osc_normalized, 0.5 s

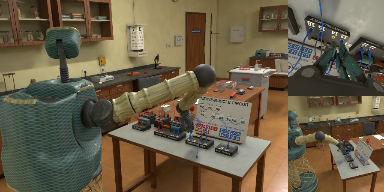R 754 -466 130, 53 -9 -84, 18 98 0, 10. Base. Camera -933 -927 817, 87 43 -24, 43 -90 -4

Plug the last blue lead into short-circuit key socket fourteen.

[0.100, -0.112, -0.108, -0.013, -0.082, 0.180, 0.91, 0.000, 0.000, 0.000]
